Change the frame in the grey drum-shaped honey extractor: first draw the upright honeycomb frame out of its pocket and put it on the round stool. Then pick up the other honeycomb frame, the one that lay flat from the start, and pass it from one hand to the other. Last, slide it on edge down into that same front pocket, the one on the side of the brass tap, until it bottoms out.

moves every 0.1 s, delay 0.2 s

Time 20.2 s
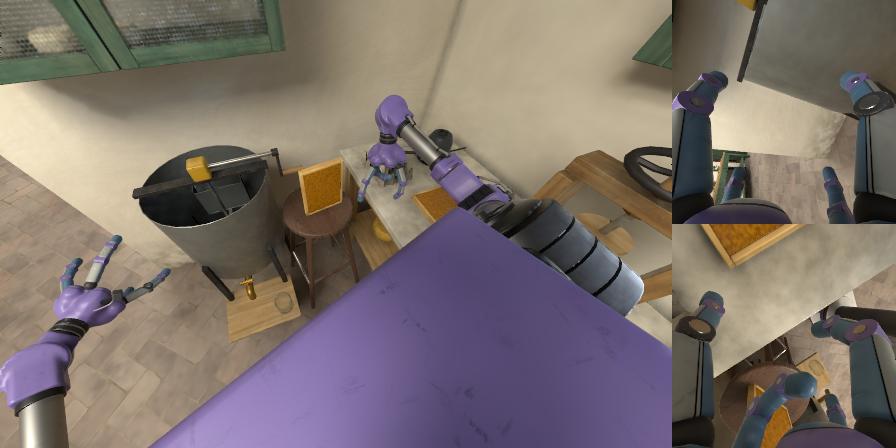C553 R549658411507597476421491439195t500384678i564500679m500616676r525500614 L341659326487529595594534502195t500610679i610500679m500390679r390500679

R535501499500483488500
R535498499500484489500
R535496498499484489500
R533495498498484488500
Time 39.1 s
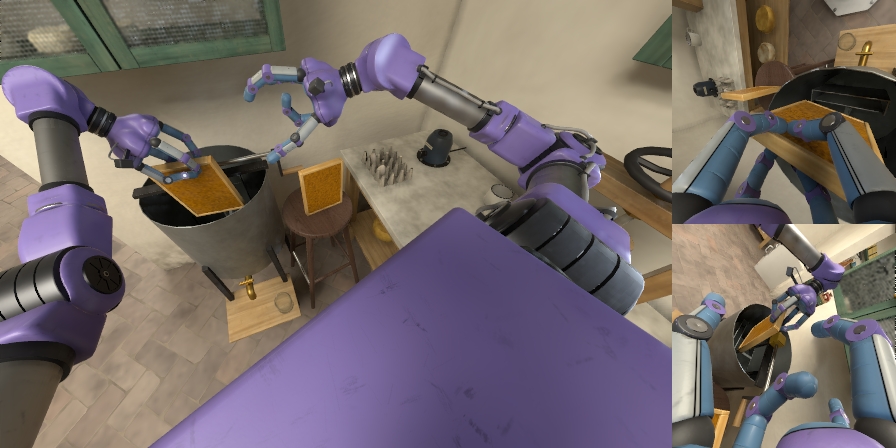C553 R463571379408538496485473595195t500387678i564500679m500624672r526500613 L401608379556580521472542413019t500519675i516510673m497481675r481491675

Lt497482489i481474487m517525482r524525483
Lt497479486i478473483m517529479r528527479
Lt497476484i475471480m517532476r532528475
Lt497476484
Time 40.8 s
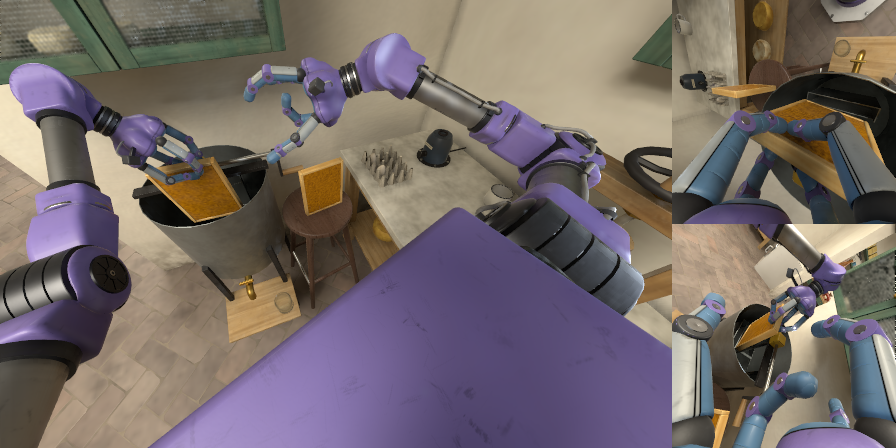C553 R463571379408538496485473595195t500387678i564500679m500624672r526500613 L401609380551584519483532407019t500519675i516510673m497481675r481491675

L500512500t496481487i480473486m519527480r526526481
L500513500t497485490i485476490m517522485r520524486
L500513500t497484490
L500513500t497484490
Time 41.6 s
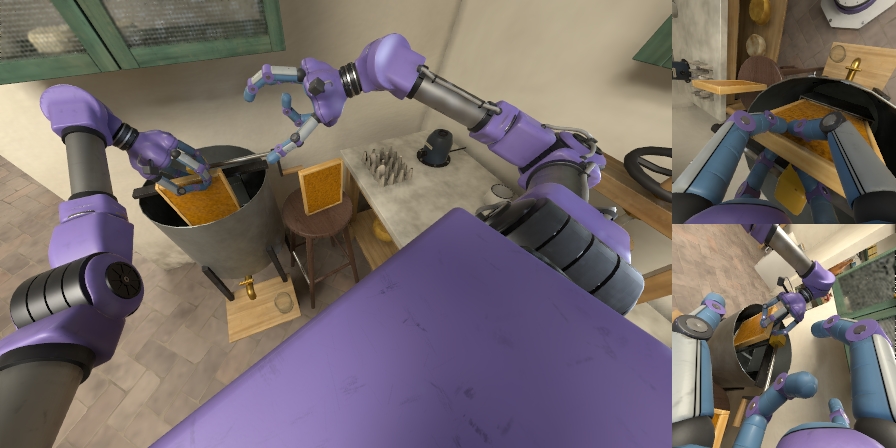C553 R463571379408538496485473595195t500387678i564500679m500624672r526500613 L401620379549585519487528405019t500520675i516510674m497481675r481491675

L500529499t497483490
L499531500t497483490
L499531500t497482489i483475489m518523484r523524484
L500530500t497482489
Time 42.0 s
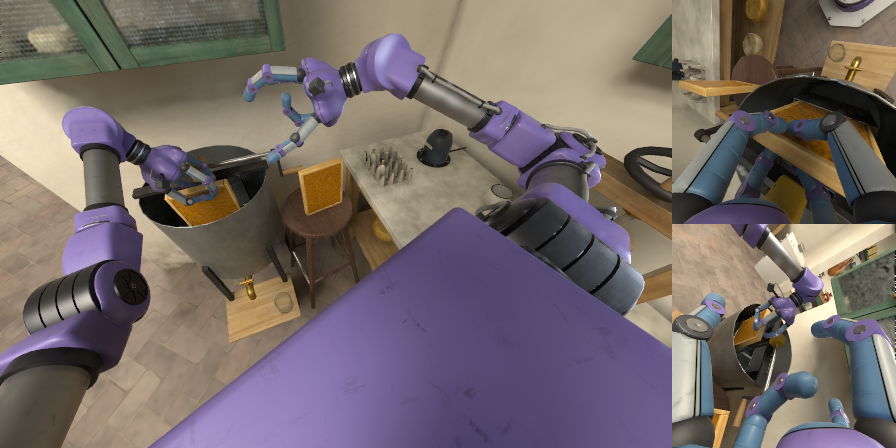C553 R463571379408538496485473595195t500387678i564500679m500624672r526500613 L402633379549585518487528405019t500520676i516510674m497481675r481491675

L500529500t496479486i480473485m518527480r526526480
L499524500t496477484i476472482m518530477r530527477
L499519500t496476483i474471480m518532475r532528475
L499515500t496476484
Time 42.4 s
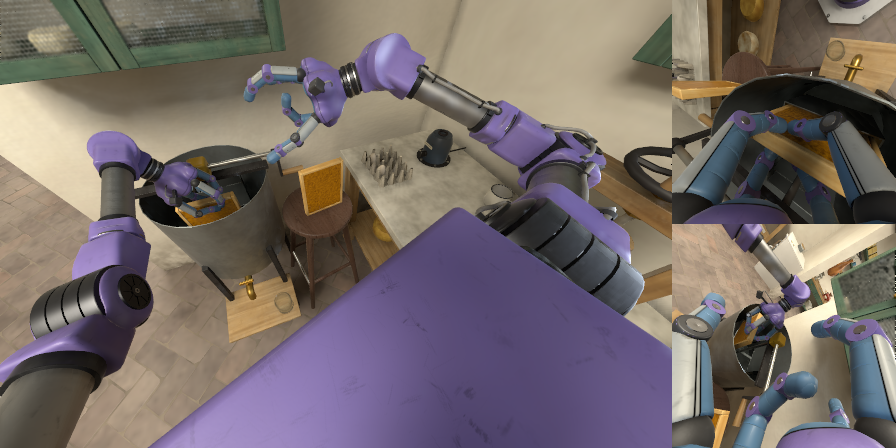C553 R463571379408538496485473595195t500387678i564500679m500624672r526500613 L402645379550585518487528405019t500520676i516509674m497481675r481491675

L499512500t496480487i480473486m519527480r526526481
L499508500t497484490i485476490m518521485r520524486
L499505500t497484490
L500504500t497484490
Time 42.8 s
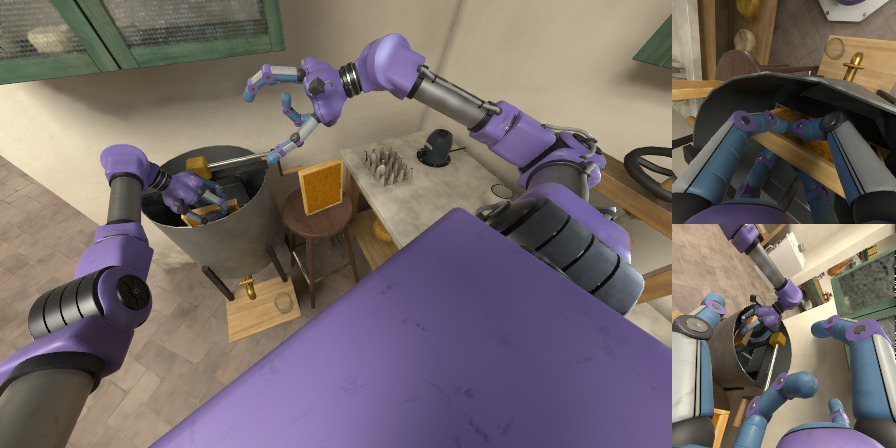C553 R463571379408538496485473595195t500387678i564500679m500624672r526500613 L402653379549585519487528405019t500520675i516510673m497481675r481491675

Lt496481488i481474487m518526481r524526482
Lt496479486i478473484m518529478r528527479
Lt496476484i474471481m517533475r531528475
Lt497481488i476482484m513529480r530519479
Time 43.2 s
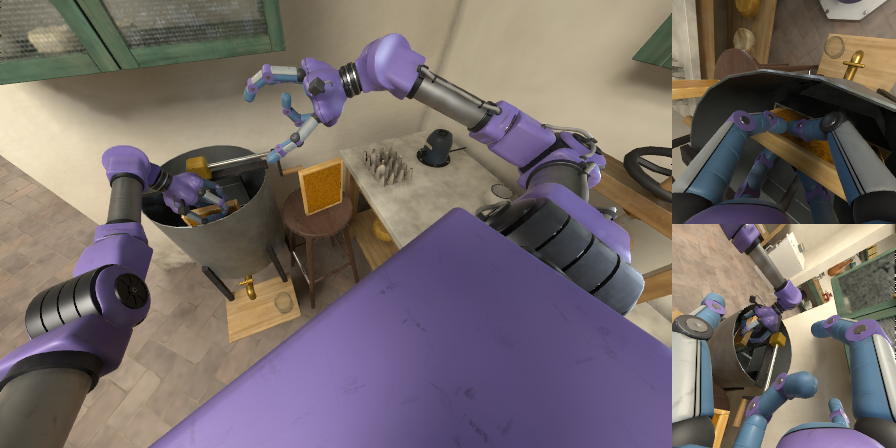C553 R463571379408538496485473595195t500387678i564500679m500624672r526500613 L401653380549585519487528405019t500519675i516509673m497481675r481491675

L500501499t499493496i491492495m504511494r512508494
L500499499t500501500i501500500m500499500r499500500
Lt500503500i503499500m501497500r497500500
Lt500505500i505499501m501495500r495501500
L500499500t500519502i522496504m503481502r481504502
Lt500520503i527495505m504477503r476509503
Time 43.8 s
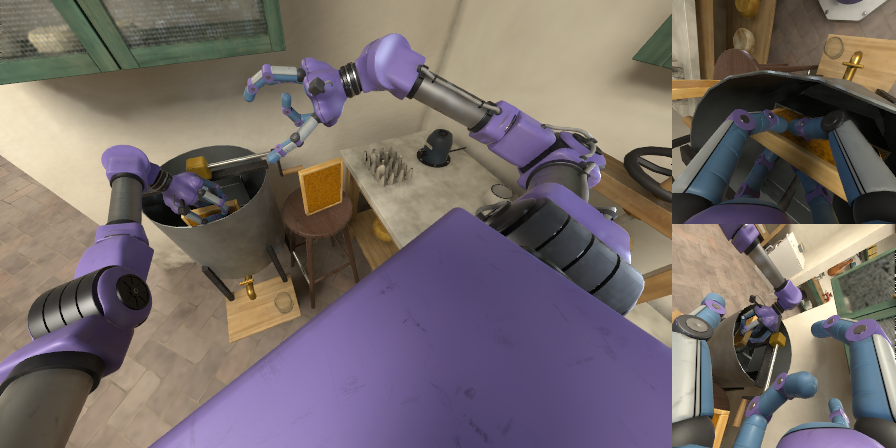C553 R463571379408538496485473595195t500387678i564500679m500624672r526500613 L401653379549585519487528405024t500522676i518511673m496478675r479489675

Lt500514503i521491504m503484503r480510503
Li508493502m501494502r492506502
L500497500r500503501
L500491500
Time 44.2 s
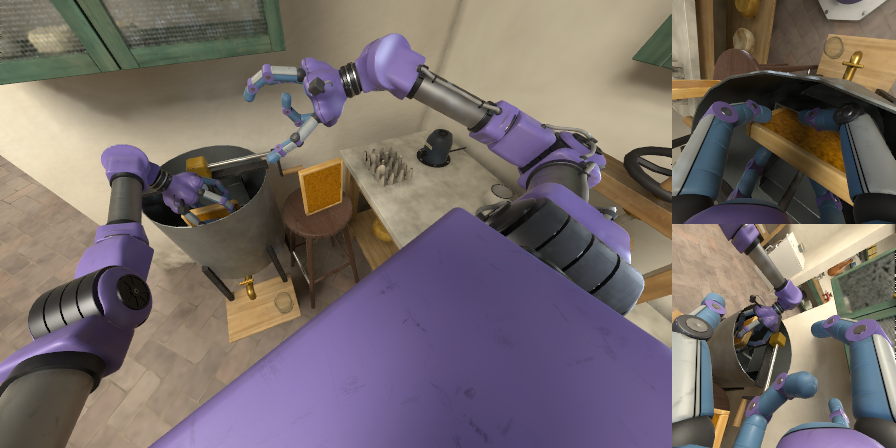C553 R463571379408538496485473595195t500387678i564500679m500624672r526500613 L401653380549585519487528405065t500542679i543502678m500457678r456499679

L500482500
L500473500
L500465499
L498460497
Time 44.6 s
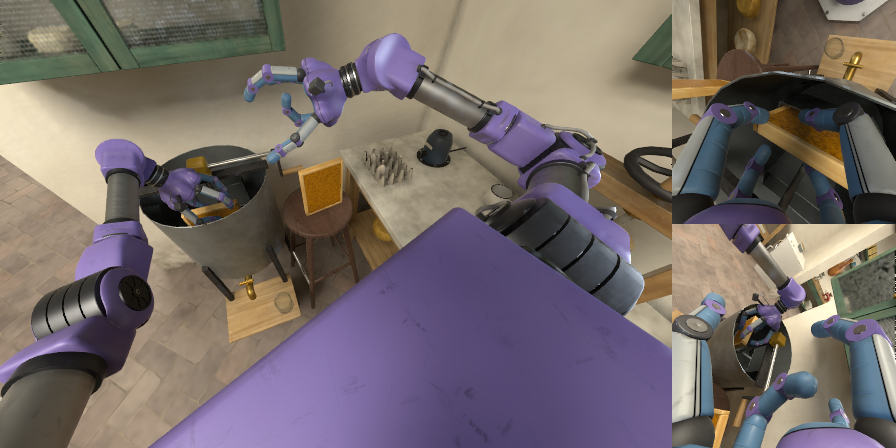C553 R463571379408538496485473595195t500387678i564500679m500624672r526500613 L401647380549585519487528405064t500542679i542500679m500458679r457500679

L490462492
L482467486
L471474478
L464480472
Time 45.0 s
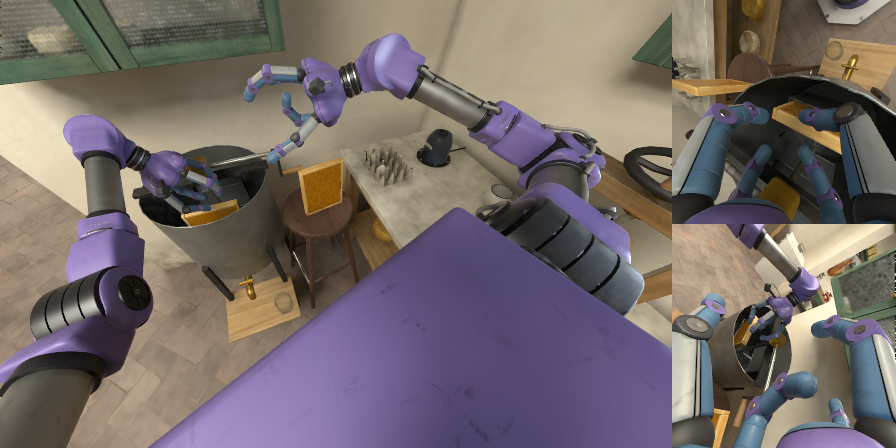C553 R463571379408538496485473595195t500387678i564500679m500624672r526500613 L397630376548586519488528405064t500542679i542500679m500458679r457500679

L462484470
L465486472
L473489479
L482493486
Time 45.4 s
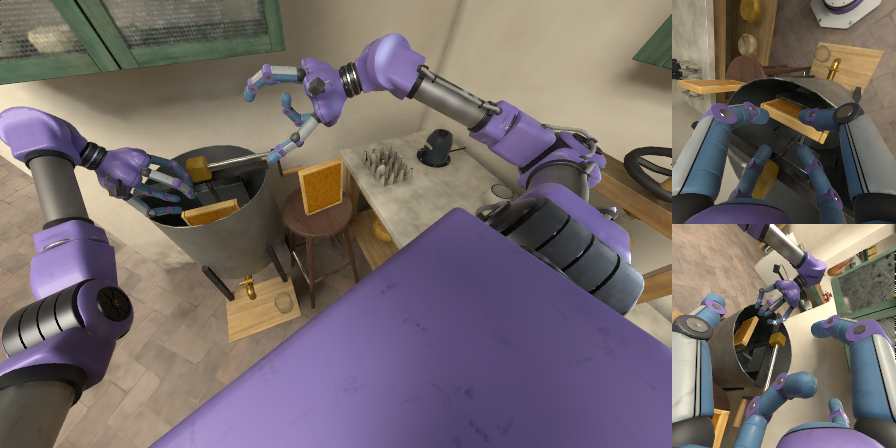C553 R463571379408538496485473595195t500387678i564500679m500624672r526500613 L384623366548585520488529405064t500542679i542500679m499458679r457500679

L491497493
hold
hold
L500500500499500500500
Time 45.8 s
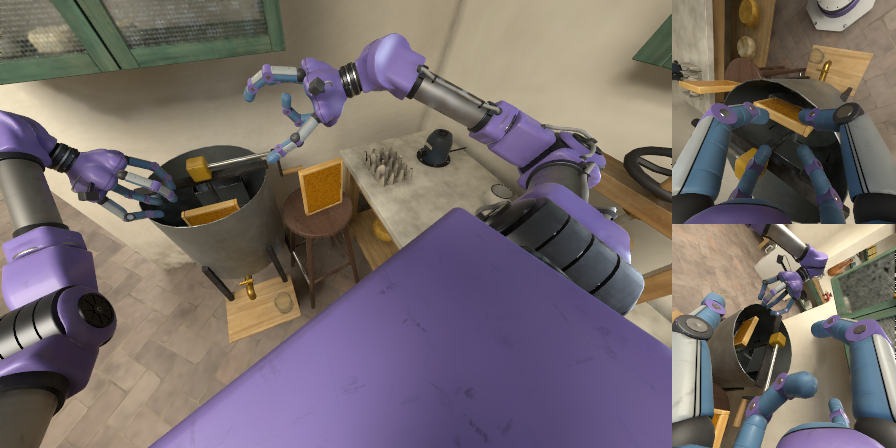C553 R463571379408538496485473595195t500387678i564500679m500624672r526500613 L378620361549585519487528405064t500542679i542500679m499458679r457500679

hold
hold
hold
hold
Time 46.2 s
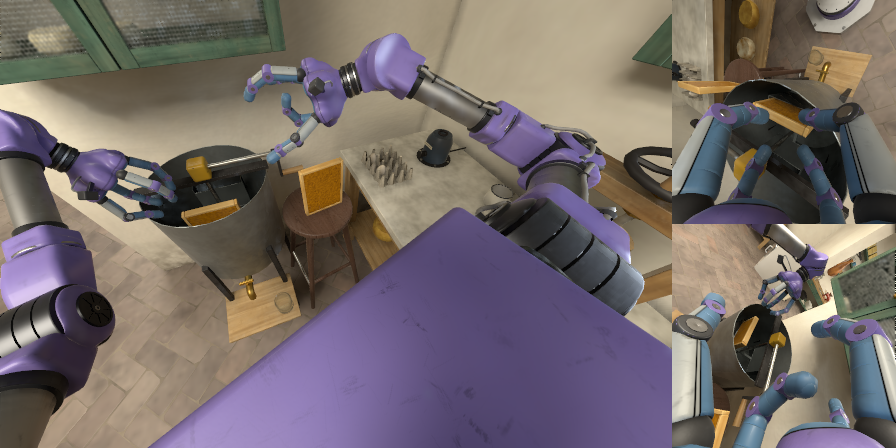C553 R463571379408538496485473595195t500387678i564500679m500624672r526500613 L378620361549585518488527405064t500542679i542500679m499458679r457500679

L500501500
hold
hold
hold
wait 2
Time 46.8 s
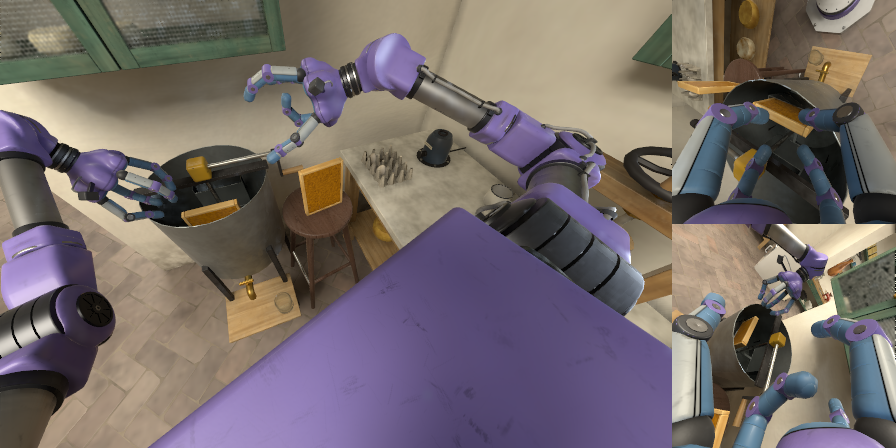C553 R463571379408538496485473595195t500387678i564500679m500624672r526500613 L378621361549585518487527405064t500542679i542500679m499458679r457500679

hold
hold
hold
hold
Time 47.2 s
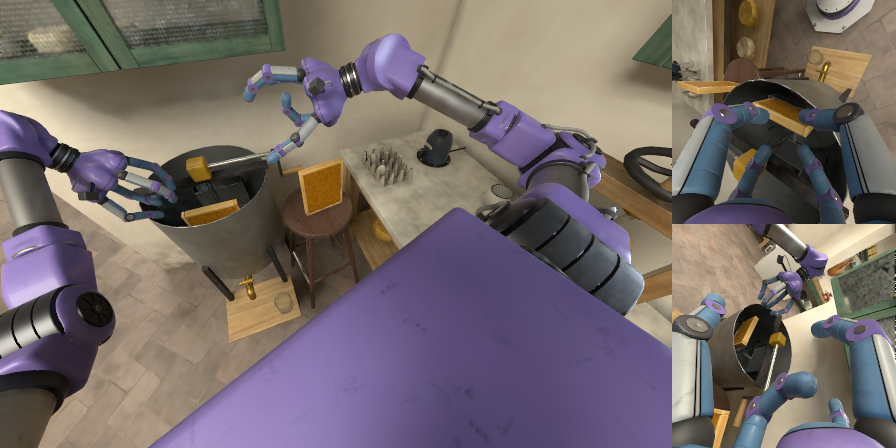C553 R463571379408538496485473595195t500387678i564500679m500624672r526500613 L378621361549585518487527405064t500542679i542500679m499458679r457500679

hold
hold
hold
hold
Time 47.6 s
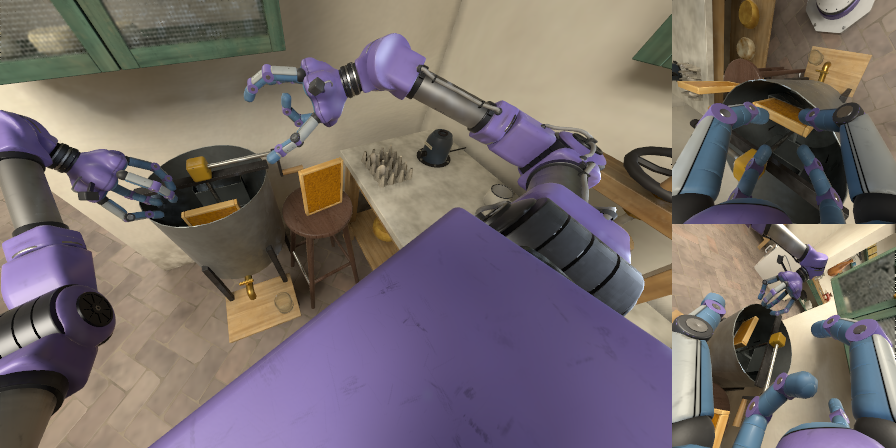C553 R463571379408538496485473595195t500387678i564500679m500624672r526500613 L378621361549585518487527405064t500542679i542500679m499458679r457500679

done
